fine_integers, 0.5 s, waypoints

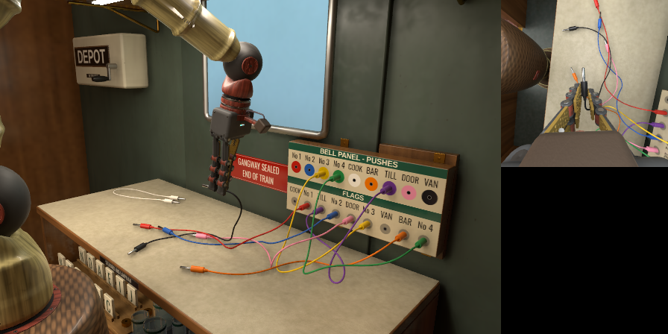R 476 93 222, -11 18 -98, 87 50 -1, 14. Base. Camera 156 -710 486, 43 87 -25, 90 -44 1
47616,9256,22152,-14754,-25589,-1474,1371,0,0,0

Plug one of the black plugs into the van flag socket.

55914,4563,24905,-21998,-20279,-2277,28,-4,-1,0
